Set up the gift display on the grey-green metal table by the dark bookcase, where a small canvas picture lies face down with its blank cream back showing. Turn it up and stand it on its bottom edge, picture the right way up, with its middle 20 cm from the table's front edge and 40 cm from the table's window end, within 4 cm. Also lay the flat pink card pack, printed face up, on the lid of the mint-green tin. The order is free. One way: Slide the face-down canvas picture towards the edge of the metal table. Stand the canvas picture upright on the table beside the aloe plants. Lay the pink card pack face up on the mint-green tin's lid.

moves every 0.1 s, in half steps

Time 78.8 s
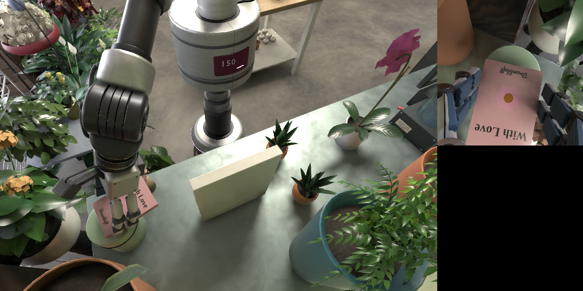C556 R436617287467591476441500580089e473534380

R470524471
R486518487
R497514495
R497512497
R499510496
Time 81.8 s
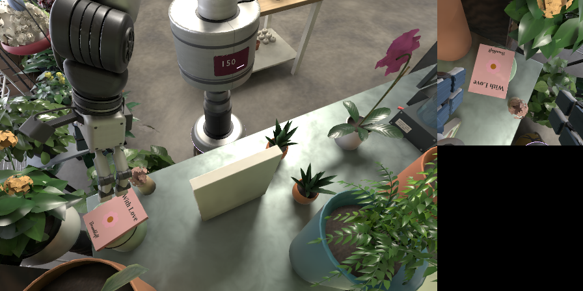C556 R437594299466591475440500580120e475509392

hold
hold
hold
hold
hold
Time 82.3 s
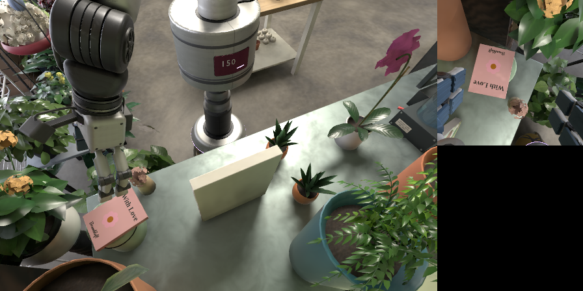C556 R437594299466591475440500580120e475509392

done
